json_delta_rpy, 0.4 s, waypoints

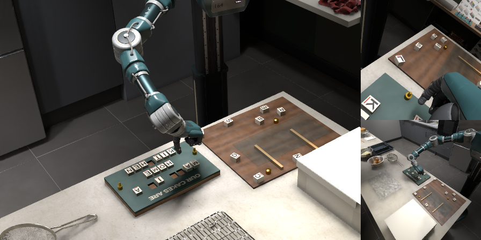R 503 -299 95, -13 -6 -99, -42 91 0, 24, tips 15 19 124, 15 74 126, 6 44 74, -10 40 66, -22 39 60. Base. Camera 1990 -693 1268, -80 21 -57, 30 95 -7

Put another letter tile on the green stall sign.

{"arm": {"position": {"x": 6.6, "y": 53.2, "z": -0.3}, "rotation": {"roll": -1.5, "pitch": 2.4, "yaw": 27.8}, "grip": 0.26, "thumb": {"thumb_x": 0.1, "thumb_y": -0.3, "thumb_z": 0.0}, "index": {"index_x": -0.1, "index_y": 0.5, "index_z": 0.0}, "middle": {"middle_x": 0.0, "middle_y": 0.2, "middle_z": -0.6}, "little": {"little_x": 0.5, "little_y": 0.1, "little_z": -0.3}}, "base": {"forward": -0.2, "left": -0.1, "turn_left": 0.0}}
